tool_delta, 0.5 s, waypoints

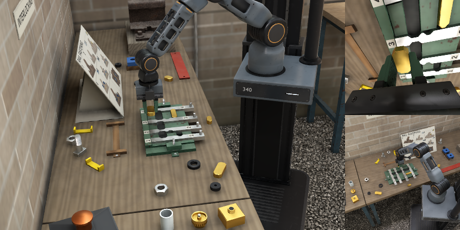R -116 781 1448, 0 100 1, 99 0 11, 28. Base. Camera 874, -2 49 87, 100 4 0

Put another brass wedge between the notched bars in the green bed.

R479528514500500495472 B500500500
